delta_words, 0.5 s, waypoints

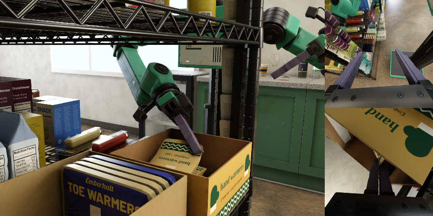R 74 204 600, 39 58 -72, 43 57 70, 2. L 305 60 801, -74 62 28, 38 4 92, 80. Camera 291, 0 19 98, 100 -1 0

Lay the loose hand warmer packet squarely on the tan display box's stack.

R right 1 up 2 tipaway 0 open 11 L right 0 tipaway 0
